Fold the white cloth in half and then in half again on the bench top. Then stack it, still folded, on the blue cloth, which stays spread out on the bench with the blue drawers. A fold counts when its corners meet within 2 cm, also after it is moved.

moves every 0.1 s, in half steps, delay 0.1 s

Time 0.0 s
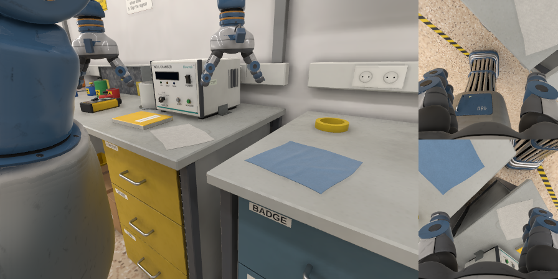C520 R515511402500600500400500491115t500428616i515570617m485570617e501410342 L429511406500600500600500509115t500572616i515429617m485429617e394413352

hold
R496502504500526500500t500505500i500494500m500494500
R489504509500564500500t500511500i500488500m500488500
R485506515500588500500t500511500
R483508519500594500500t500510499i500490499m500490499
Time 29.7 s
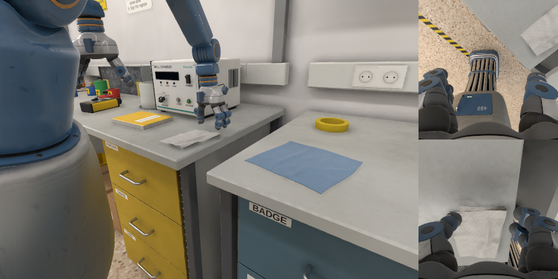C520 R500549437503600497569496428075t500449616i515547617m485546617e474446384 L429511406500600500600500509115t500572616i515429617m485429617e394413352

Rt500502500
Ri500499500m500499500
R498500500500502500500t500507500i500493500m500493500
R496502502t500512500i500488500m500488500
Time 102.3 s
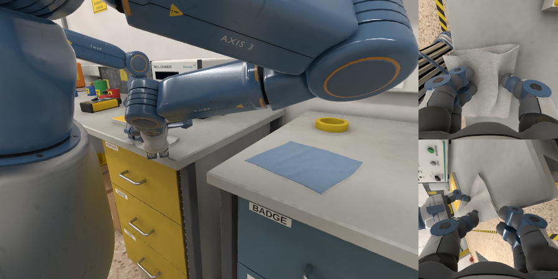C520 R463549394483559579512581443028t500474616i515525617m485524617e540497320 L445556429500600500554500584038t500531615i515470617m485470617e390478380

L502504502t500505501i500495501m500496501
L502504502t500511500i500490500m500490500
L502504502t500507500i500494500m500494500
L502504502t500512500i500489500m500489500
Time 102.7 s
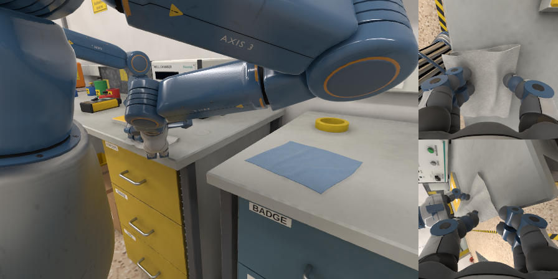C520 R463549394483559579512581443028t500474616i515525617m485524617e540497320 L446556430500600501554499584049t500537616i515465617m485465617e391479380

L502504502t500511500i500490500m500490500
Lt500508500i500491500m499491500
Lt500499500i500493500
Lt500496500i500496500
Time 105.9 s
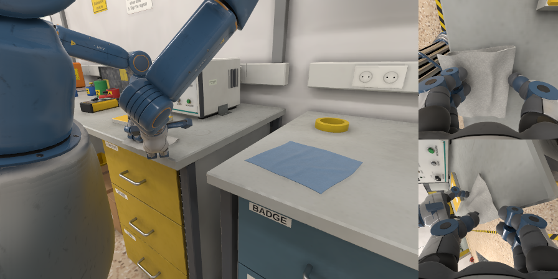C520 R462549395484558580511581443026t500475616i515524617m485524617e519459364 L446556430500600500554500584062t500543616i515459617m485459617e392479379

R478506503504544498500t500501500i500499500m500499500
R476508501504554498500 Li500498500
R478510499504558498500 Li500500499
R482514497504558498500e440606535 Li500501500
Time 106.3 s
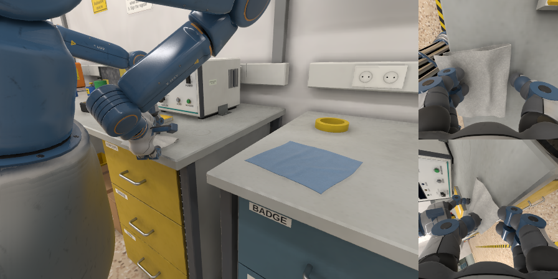C520 R458551396511556582493583444024t500476616i515523617m485523617e511480373 L446556430500600500554500584066t500545616i515455617m485457617e392479380

R486518497504556498500e428580536
R490520497502552498500e394510558
R494518496504548498500e376470563
R496514498504542498500e405472543
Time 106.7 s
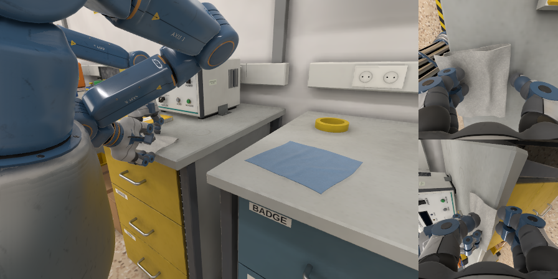C520 R455555395543554572473584453024t500476616i515523617m485523617e490486384 L446556430500600500554500584066t500545616i515456617m485456617e392479379

R500514496502526500500e451494517 L500504498500504500500
R506516496500510500500 L502506498500506500500
R510516505 L502504498500506500500
R509512511 L502504498500506500500
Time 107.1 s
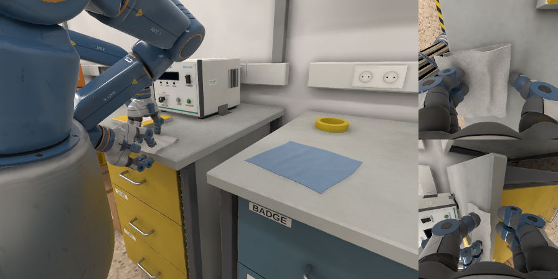C520 R456558394555553565466585460024t500476616i515523617m485523617e484486386 L446556430500600500557500582066t500545616i515456617m485457617e392479379

R509504513 L502504498502506500500
R508498508 L502504498502506498500
R504496504
hold
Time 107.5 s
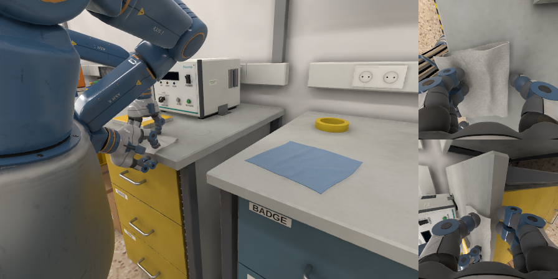C520 R457559397555553565466585459024t500476616i515523617m485523617e485485386 L446556430500600500560500580066t500545616i515456617m485457617e392479379

hold
Li500501501
L502500500500504500500t500503500i500498501m500496501
L502490500500510500500
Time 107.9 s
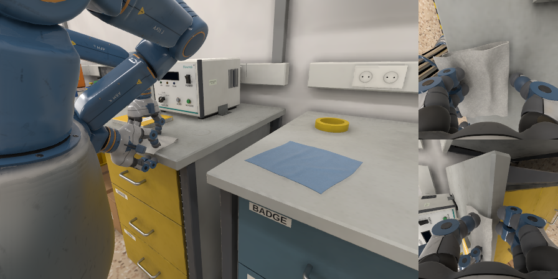C520 R457559397554553565466585459024t500476616i515523617m485523617e485484386 L446556430500600500560500580066t500545616i515456617m485457617e393479379

L504480500502526498500
L506472500502556498500i500499500m500499500
L510470501500578500500
L518474501500588500500
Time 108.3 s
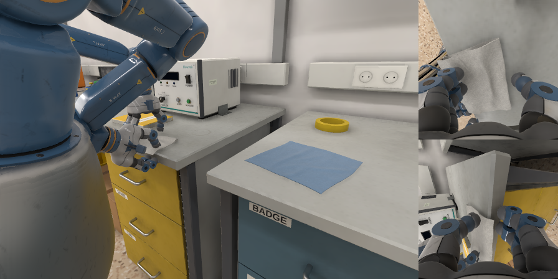C520 R457559397554553565466585459024t500476616i515523617m485523617e485484386 L447551430500600500582500558071t500547616i515454618m485454618e393477380

L524480501500590500500i500500499
L526488501500588500500
L528498502500588500500
L528508502500590500500
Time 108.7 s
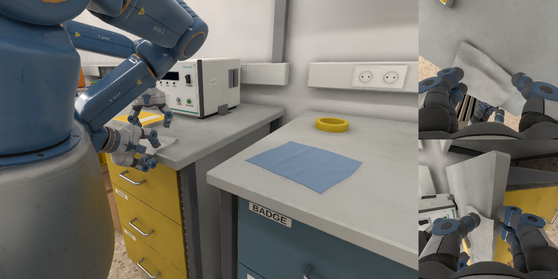C520 R457559397554553565466585459024t500476616i515523617m485523617e485484386 L453548431500600500600500495071t500547616i515454617m485454618e399478378

L524516499500586500500
L516522501502576500500
L510524501502560500500
L506524500500532500500
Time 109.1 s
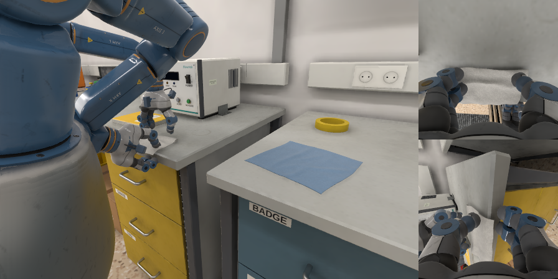C520 R457559397554553565466585459024t500476616i515523617m485523617e485484386 L457552431500600500579500439071t500547616i515454617m485454618e406483374

R502498500 L502522500
R504496502500502502500 L500518498
R506492504 L500510498
R504486504 L500506498
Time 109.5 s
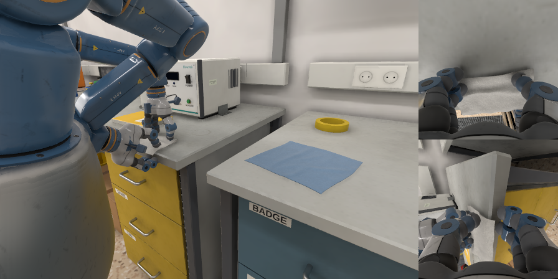C520 R458559397555553565465585459024t500476616i515523617m485523617e486483385 L457556431500600500574500433071t500547616i515454617m485454618e409485373

R502480502
R502480502
R502482504
R504484508
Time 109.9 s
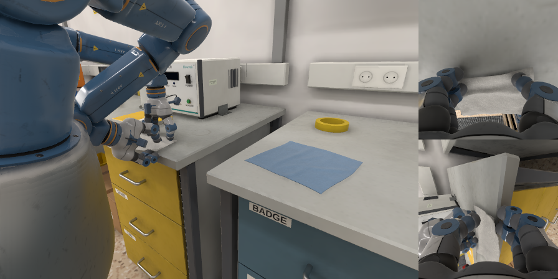C520 R458555398555554564465584459024t500476616i515523617m485523617e487480385 L457556431500600500574500433071t500547616i515454617m485454618e409485373

R507486510
R509488513
R509490515
R509494517 Lm499501499
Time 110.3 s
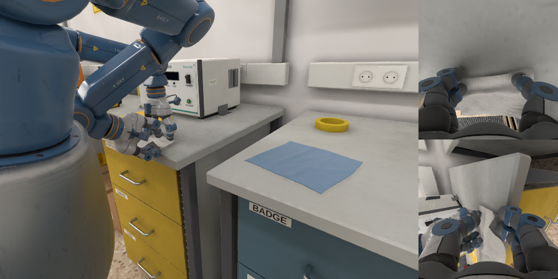C520 R460552400555553565465584459024t500476616i515523617m485523617e489476385 L458556431500600500574500433071t500547616i515454617m485454618e409485373

R507498514
hold
R502500502
hold
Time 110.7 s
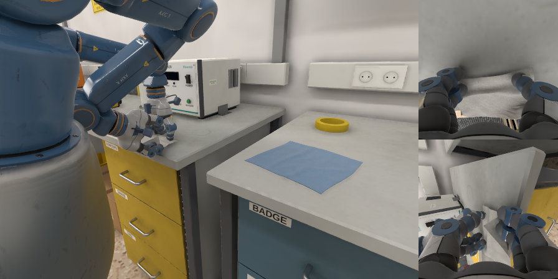C520 R461551403555553565465584459024t500476616i515523617m485523617e490475384 L457556431500600500574500433071t500547616i515454617m484454617e409485373

Lm500500501
hold
R500502502
R498504506502498498500
R498506506
Lm500499501
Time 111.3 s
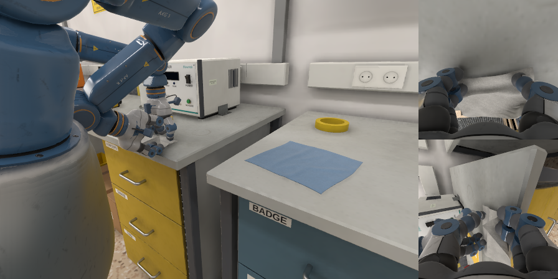C520 R461552403554552565466585460022t500476616i515521617m485521617e490476385 L458556431500600500574500433071t500547616i515454617m484454617e409485373

R500506502m499502501 L500506500
Ri500503501 Lm500499501
hold
Ri500504501m498504502
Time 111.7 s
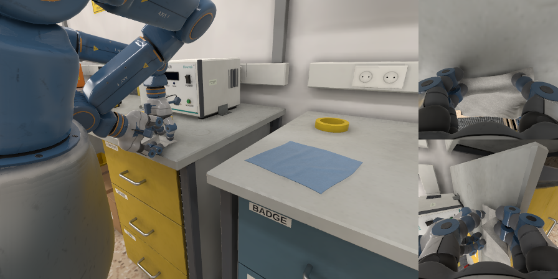C520 R460552403554553565466585460021t500476616i516520616m486520616e490476385 L458556431500600500574500433071t500547616i515454617m484454618e409485373

R500502502i499505501m498505502
Lm501499500
Ri499506502m498505502
Rm498506501 Lt500501501
Ri499506502
Ri499506502m498506501
Ri499506502
Ri499506502m499506502 L500506500t500499500
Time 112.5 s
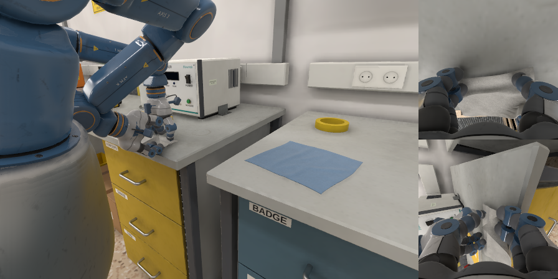C520 R461552404555552565466585460022t500476616i516521617m485521617e490476385 L458556431500600500574500433071t500548616i515454617m485454617e409485373

Ri499507502 L502506502t500501499
Rm499506502 L504506506t500498499i500502500m500502500
Rm499507502 L506506508t500495499i500505500m500505500e554520463
L502506504t500494500e558524459
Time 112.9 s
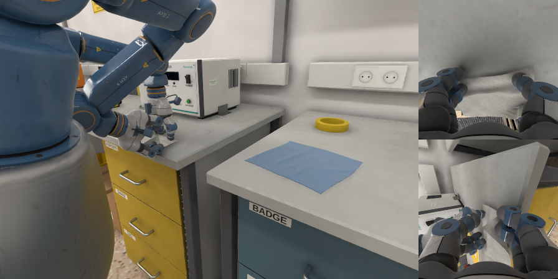C520 R461552404555552565466585460023t500476616i516522617m485522617e490476385 L458556432500600500574500433069t500547616i515455617m484455617e416488369

Lt500496500
Rm499507502 Lt500497500i500503500m501504500
Ri499507502
hold
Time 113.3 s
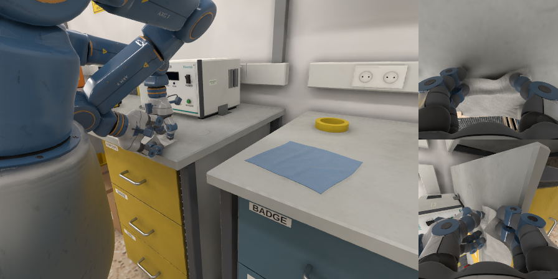C520 R461552404555552565466585460023t500476616i516522617m485522617e490476385 L458556432500600500574500433062t500543615i515460617m485459617e420489366

R500506500
Ri498507502 Li500501500
Rm499507502
Rm499507502
Rm499507503
hold
R498504500
R498496500m500506502
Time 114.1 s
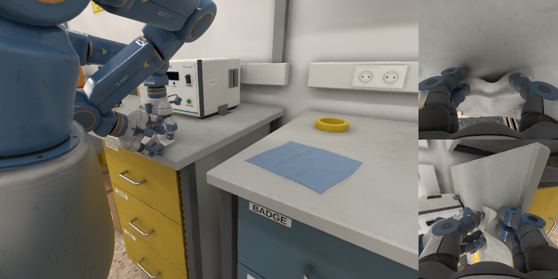C520 R461551404555552565466585460024t500476616i515522617m484523618e490475385 L458556432500600500574500433061t500543615i515460617m485459617e420489366

R500492500 L500506502e488496507
R504492498i499505502 L500504500e454486527
R510494499i500499500m500498499 L496506494e436482540
R512498501i501496499m501496498 L492506492
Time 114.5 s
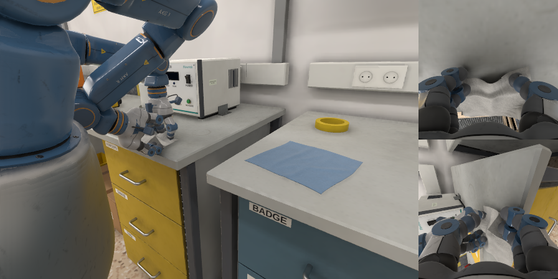C520 R461550403554553565466585460029t500476616i514528619m484528620e491474384 L458556432500600500574500433060t500543615i515460617m485460617e412486371

R512500501i501494498m501495498 L494506492
R514500503 L495506490500500500500
R510502505i501497499m500498499 L494506492
R504506504
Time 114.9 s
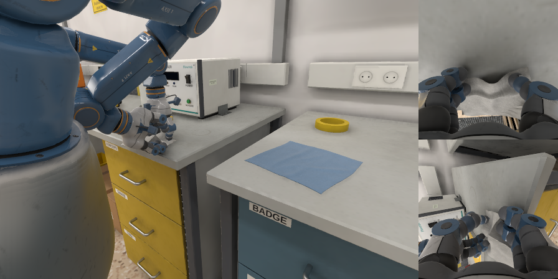C520 R464550404554552565466585460025t500476616i515524618m485524618e493473384 L457556430500600500574500433060t500542615i515460617m486460617e406484374

R502508502
R502508500
R500506500
hold
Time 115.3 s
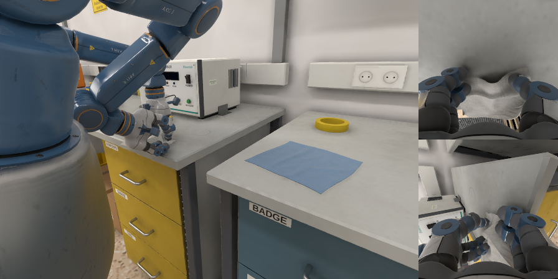C520 R464551404554552566466585460023t500476616i515522617m485521617e493474384 L457556430500600500574500433059t500542615i515460617m486461617e406484375

hold
Rm500502501 L500500500
Ri500501500m500503501
Ri500502500
hold
Rm500504502 L500500500
hold
Ri499502501
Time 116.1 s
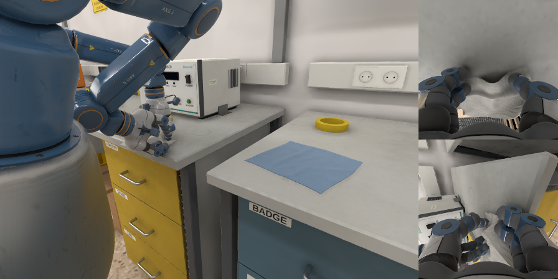C520 R464552404554553565466585460023t500476616i515522617m485521617e493474384 L457556430500600500574500433060t500542615i515460617m485460617e405484375

Ri499503501m500504501
Rm500505501
R500504500498500498500i499503501
R500504500494500494500 Lt500503500i500497500m499497500
R500506500494500494500 Lt500505500i500494500m499494500
Rm500506502 Lt500506500i500493500m500492500
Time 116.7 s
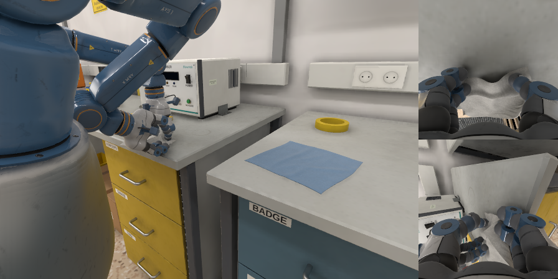C520 R464552404556553564468585458022t500476616i515522617m485521616e492474384 L457556430500600500574500433063t500544615i515459617m485459617e405484375

L502502500t500506500i500494500m500493500
Ri500503502m500507503 L504504502t500503500m500494500
R502506500m500508503 L504506504502500498500m500495500
L504506506m500495501
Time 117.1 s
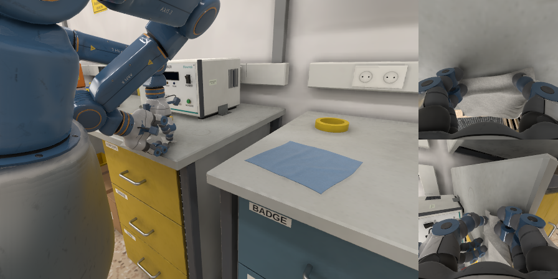C520 R464552404556553564469585458022t500476616i515522618m484521617e492474384 L457556430500600501574500433073t500549615i515453617m484453617e406485374

Ri501503501 L504504508502500498500t500501501m501496501
Rm500508503 L506506508504500498500
Rm500509503 L505506510
L503506510502500498500
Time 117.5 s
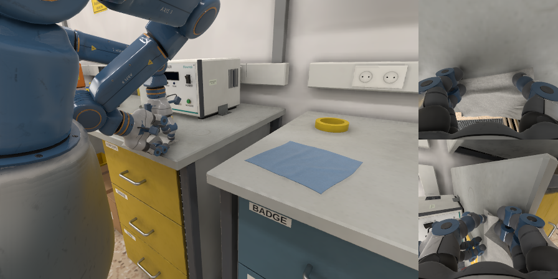C520 R464552404556553564469585458023t500476616i515522618m485521617e492474384 L458556432502600503574501433074t500549616i515453617m484451617e408485373

L504506506502500498500m501498500
Rm500510502 L502506504m502499500
hold
Lm502499501
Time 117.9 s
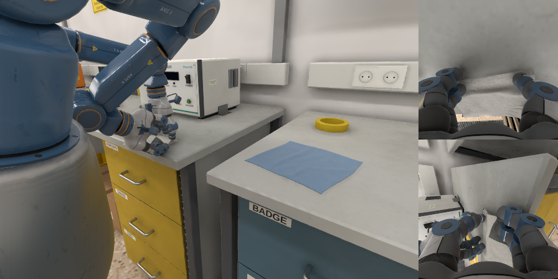C520 R464552404556553564468585458023t500476616i515522618m485521617e492474384 L459556433502600504574501433074t500549616i515453617m485452617e409485373

Ri501503500
Rm500511502
Rm500511503 L502506502502504500500
L504506504502508498500t500500499
L504506504502508498500m501499500
R502508498498500498500m500512503 L504506504502508498500
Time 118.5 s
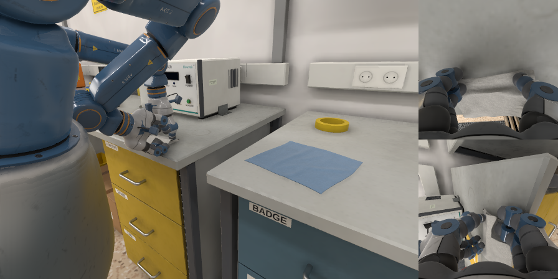C520 R464552404556553564468585458023t500476616i515522617m485521617e492474384 L459556433503600505572501430074t500549616i515453617m485452618e409485373

L504506504500510498500
L504506504500512498500
L504506504502512498500t500499500
L504506504502512498500
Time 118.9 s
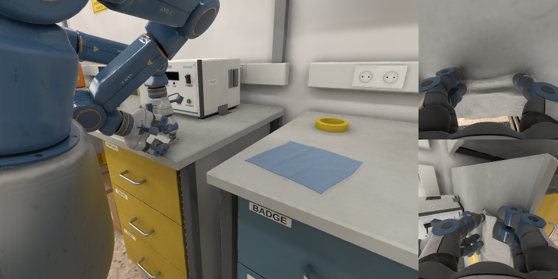C520 R464552404556552564469585458023t500476616i515522617m484521617e491474384 L460556434504600506566502425074t500549615i515453617m485453618e410486373

Ri501503501
Rm501513503
Lt500500501
hold
R502506498i500503502m501513504
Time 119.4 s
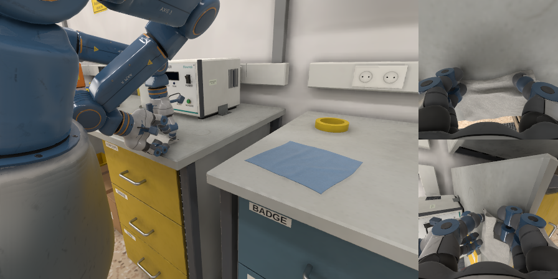C520 R464552404556552564469585458023t500476616i516523617m485521617e491474384 L460556434504600506563502423073t500549616i515453617m485453618e410486373

R504500498 Lm501498500
R504494496m501514503 L500506502
R503492490i500501500m501512503
R503494482i500498499
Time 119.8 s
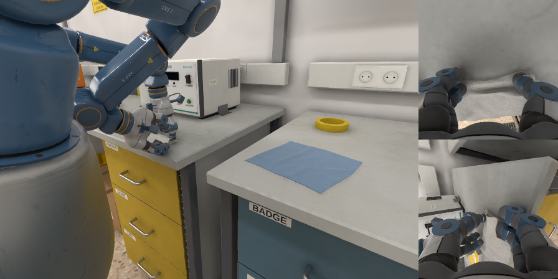C520 R465550404556553564469585457027t500476616i515525619m484528619e492473384 L460556434505600506563502423074t500549616i515453617m485453617e410486373

R499496474m502506501
R496500466m501502500
R490502463m501500499 L498506500500498500500
R484502463m500494498 L496506498500496500500m500499500
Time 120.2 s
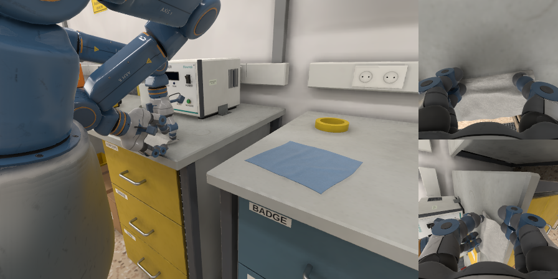C520 R464550397556553564469585457029t500476616i515523618m486532620e491475384 L460556434505600506564501423074t500549616i515453617m486452617e410486373

R478506469m499491498e471520510 L494506498498492502500
R475514477m499492498e455516513 L494506496498490502500
R479520487e457516512 L496506494496490502500
R480522495e469516508 L494508496496490502500m498500500
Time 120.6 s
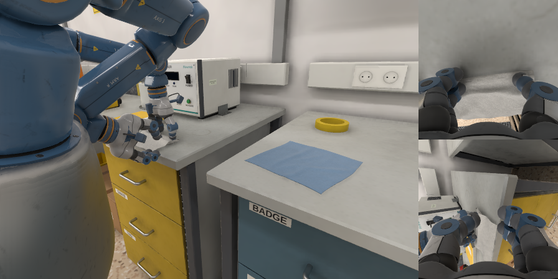C520 R459553392556552564469585457025t500476616i515523618m485525618e484479387 L459556434504600504569501427074t500549616i515453617m486451617e409486373

R484520499 L494508494496490502500
R486516503 L494508494498490502500m497501500
Rm500499500 L496506496498494500500
R498502502 L496506498498498500500t500500499
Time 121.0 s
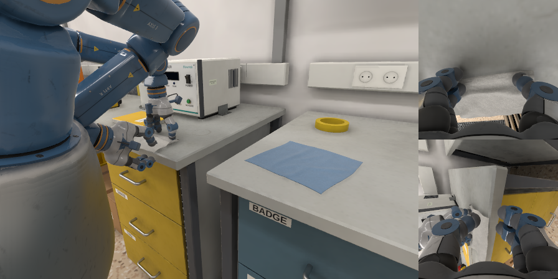C520 R456556392557552564469585457024t500476616i515523618m485523618e480482387 L459556433503600503573500432074t500549616i515453617m485452617e409486373

Lm498501501
R500500500 Lm498501501
R498500500
R490512501504500504500
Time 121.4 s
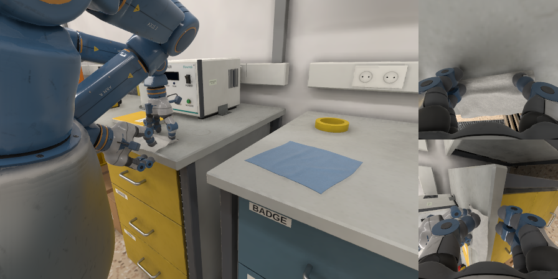C520 R456556392556553564469585457024t500476616i515523618m485523618e480482387 L458556433502600503573501432074t500549615i515453617m485452617e410486373

R482524505509500511500
R478530507511500513500 L500506498t500500501m498501501
R478532505509500513500
R478530505507500512500
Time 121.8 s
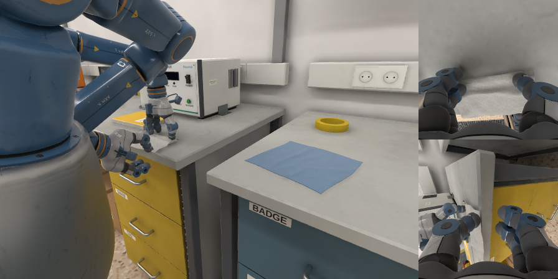C520 R451562393552553567462585463024t500476616i515523618m485523618e477488387 L459556433502600503573501432074t500549616i515453617m484452617e410486372

R480526505507500510500 Lm499502501
R488516503
R496506500502498502500
hold
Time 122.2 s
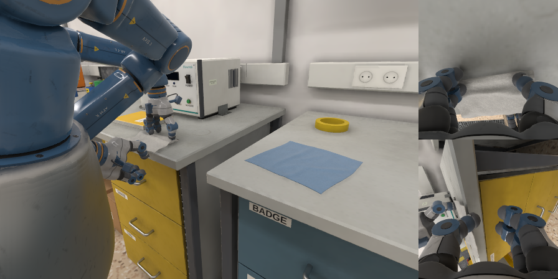C520 R449566394550552569458584466024t500476616i515523618m485523618e476491387 L459556433502600503573501432074t500549616i515453617m484452618e410486372

hold
R500488508491502489500 L496508496
R499478518483502481500 L494508494
R503476524487500485500 L492508492m499502500
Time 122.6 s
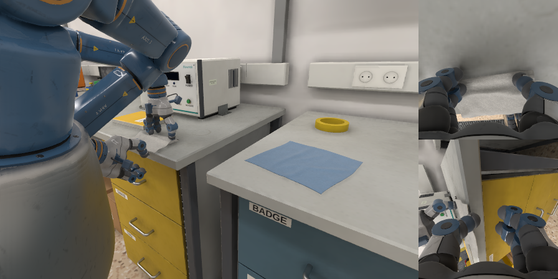C520 R449564395553553566464585461024t500476616i515523618m485523618e475489387 L458556433502600503573501432073t500549616i515453617m485453618e408485374

R509478525 L492508492t500500499
R515480525 L494508492
R515486523 L494508492
R511490517
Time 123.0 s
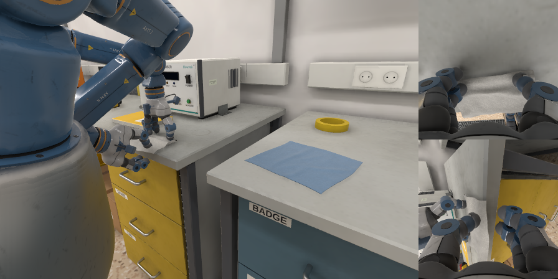C520 R451560401555553565466585459024t500476616i515523618m485523618e478483388 L457556431502600503573501432073t500549615i515453617m485454617e403484376

R509490511
R506486506 Lm498500500
R504480504
R502480502
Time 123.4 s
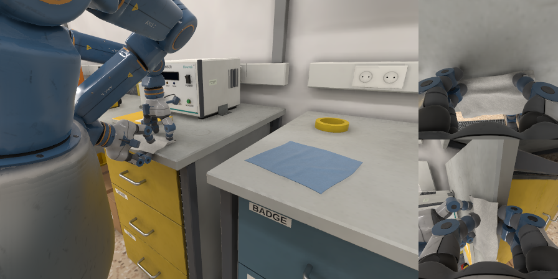C520 R452556402554553565466585459024t500476616i515523618m485523618e480479388 L457556431502600503573501432073t500549615i515453617m485454617e403484376

R502482502 Lt500501501m498499501
R504484504
R504486504
R502492502t500499500
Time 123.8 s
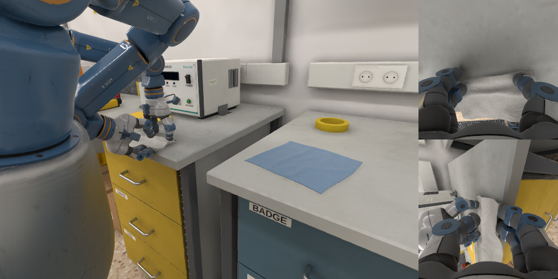C520 R453553403554553565466585459024t500476616i515523618m485523618e481476387 L457556431502600503573501432074t500550616i515453617m485453617e403484376

hold
Lt500499500
Lm499498501
hold
R496496500
R490494501
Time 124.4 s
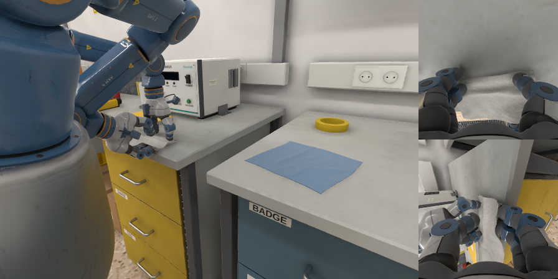C520 R453552403555553565466585459025t500476616i515523618m485523618e481476387 L457556431502600503573501432074t500549616i515453617m485453618e403484376

R484494507
R479494515
R477496521 Lt500499500m499498500
R475498525
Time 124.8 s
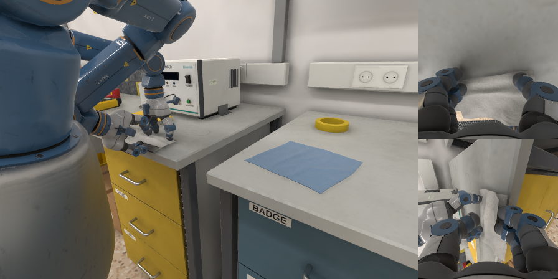C520 R449551406555553565466585459025t500476616i515523618m485523618e478476388 L457556431502600503573501432074t500549616i515453617m485453618e403484376

R475498525
R479498523
R483498521
R489498517
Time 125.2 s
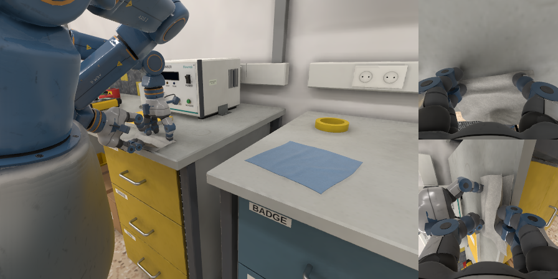C520 R444551411555553565466585459025t500476616i515523618m485523618e474475389 L457556431502600503573501432074t500549616i515453617m485453617e403484376

R497496514
R501496512
hold
hold
